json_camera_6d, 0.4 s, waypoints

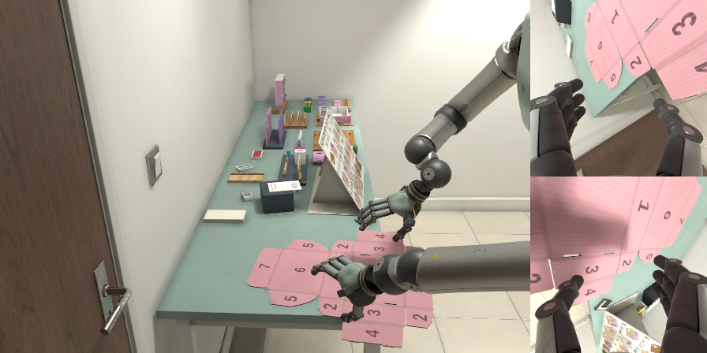R 329 150 1412, -49 67 55, -87 -42 -27, 103, tips 0 -63 145, 23 58 147, 0 59 147, -23 58 147. L 160 265 1135, -35 34 87, 40 90 -19, 103, tips 0 62 145, 23 -59 147, 0 -59 147, -23 -59 147. Base. Camera 814, -5 -92 -40
{"right": {"position": [0.329, 0.150, 1.412], "rotation": [-0.051, 0.612, -0.789, -0.868, -0.418, -0.268], "gripper": 0.103, "thumb": [0.000, -0.063, 0.145], "index": [0.023, 0.058, 0.147], "middle": [0.000, 0.059, 0.147], "ring": [-0.023, 0.058, 0.147]}, "left": {"position": [0.160, 0.265, 1.135], "rotation": [0.845, -0.281, 0.455, 0.400, 0.897, -0.190], "gripper": 0.103, "thumb": [0.000, 0.062, 0.145], "index": [0.023, -0.059, 0.147], "middle": [0.000, -0.059, 0.147], "ring": [-0.023, -0.059, 0.147]}, "base": [0.000, 0.000, 0.000]}

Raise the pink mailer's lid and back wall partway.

{"right": {"position": [0.352, 0.169, 1.387], "rotation": [0.218, 0.695, -0.685, -0.830, -0.237, -0.505], "gripper": 0.096, "thumb": [0.000, -0.060, 0.145], "index": [0.023, 0.057, 0.146], "middle": [0.000, 0.057, 0.147], "ring": [-0.023, 0.057, 0.146]}, "left": {"position": [0.126, 0.260, 1.151], "rotation": [0.874, -0.255, 0.412, 0.303, 0.952, -0.053], "gripper": 0.095, "thumb": [0.000, 0.059, 0.145], "index": [0.023, -0.058, 0.147], "middle": [0.000, -0.058, 0.147], "ring": [-0.023, -0.057, 0.147]}, "base": [0.001, -0.001, 0.000]}
